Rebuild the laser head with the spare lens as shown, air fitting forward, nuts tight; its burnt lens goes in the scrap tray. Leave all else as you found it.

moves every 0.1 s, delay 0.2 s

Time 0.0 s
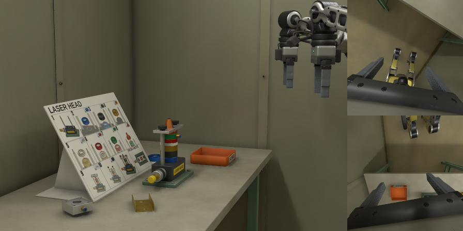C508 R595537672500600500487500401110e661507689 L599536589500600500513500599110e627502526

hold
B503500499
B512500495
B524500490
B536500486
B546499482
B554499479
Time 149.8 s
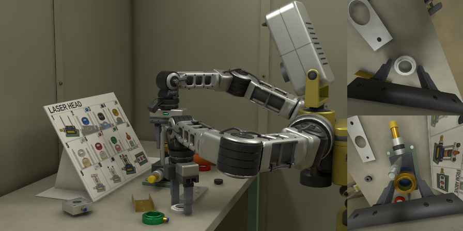C508 R495585646500600500406500535055e554535686 L504610569500600500542500409066e533558503

hold
R500501500500500501511 L500500500500501500460
L500500500500501500460
R500501500500500500500 L500500500500500500460
L500500500500500500490
L500500500500500500490
R500499500 L500499500500500500490
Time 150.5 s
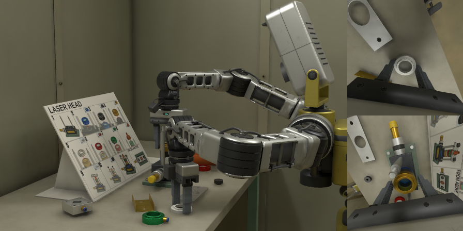C508 R495585646500600500406500535066e555535687 L504610570500600500541500409054e533558503

R500495500
R500488500
R500483500 L500496500
R500482499 L500491500
R500486500e503492495 L500487500
L500485500
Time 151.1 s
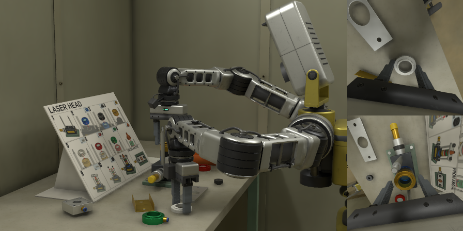C508 R495580646500600500406500535066e555533685 L504608570500600500541500409054e533558503

L500488500
hold
hold
hold
R505500498
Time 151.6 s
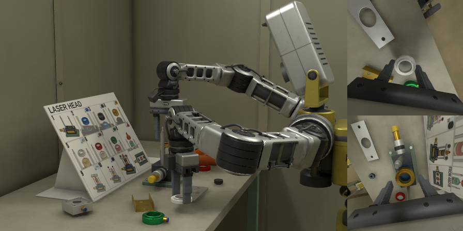C508 R495577646500600500406500535066e556531684 L504603569500600500541500409054e533557504

R512500496 L500499501500499500500
R521499493 L501497507500497500500
R528499490 L503494515500495500500e491491510
R533500489 L505490527500492500500e484485519
R535500492500498500500 L505486537500488500500
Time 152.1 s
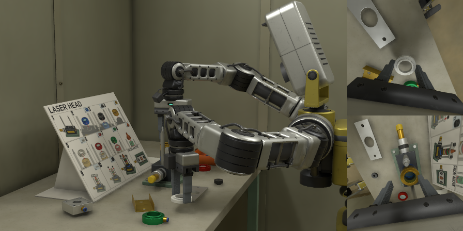C508 R502577643499600500406499535066e559529689 L504602572500600500544500410054e531555506

R533502502499493499500 L506484544500486500500
R530504513499489499500 L507483546500485500500
R524509526500484499500 L507483547500485500500
R518513535500480500500e518509534 L507482546501485500500e484479541
R512518540500479500500e519513534 L507482546501485500500e488479542
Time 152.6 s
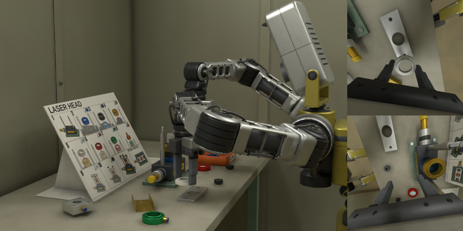C508 R518578643500600499404500527066e565527698 L507595590500600499561500421054e521547520

R509521540500479500500 L508482546500485500500e491480543
R507524539500479499500 L507483547500485500500
R505525538500479499500 L507483547501485500500
R502527535501480500500 L507483546501485500500
R499527530501481500500 L505483544501485500500e504485544
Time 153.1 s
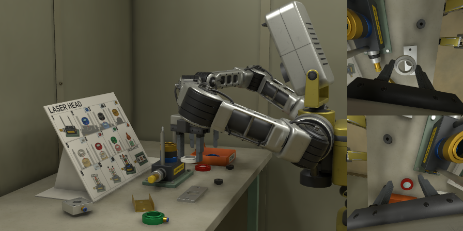C508 R525590665500600499401500484066e577537719 L512585618500600499583499444054e514535549

R498522521500486500500 L499486539500488500500
R498514513500491500500 L490490533500491500500
R499507506 L479495524501495500500
L471498516501498501500
R499500499500500500500 L468500512
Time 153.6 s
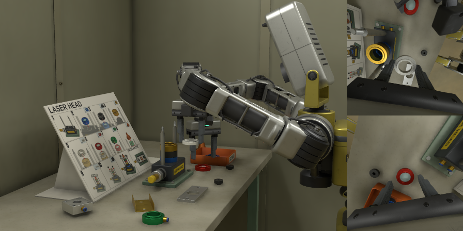C508 R525600677500600499409500460066e580544724 L512578638501600499593499463054e516531567

L470500511e501504518
L477500508e502502515
L485500505e502501510
L493501502
L498500501500500500500
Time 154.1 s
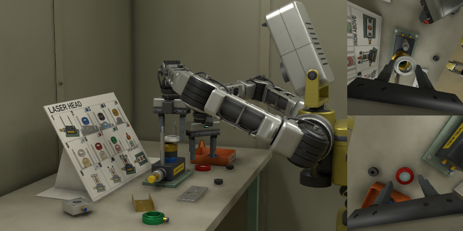C508 R525601678500600500409500459066e580544724 L497577645500600500593500464054e517534577

hold
hold
R501503500 L500502500
R501507500 L500503500
R500512501 L500505500
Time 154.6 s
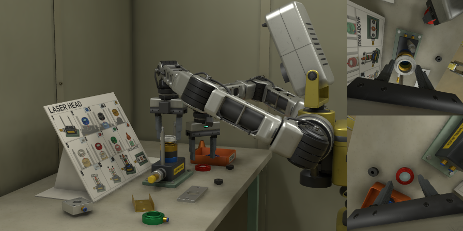C508 R524601677500600500409500459066e580544724 L495577646500600500593500464054e517534578

R500515501501500500500 L500506500
R500515500 L500506500
R500512499 L500505500
R500508500 L500503500
R500505500 L500502500
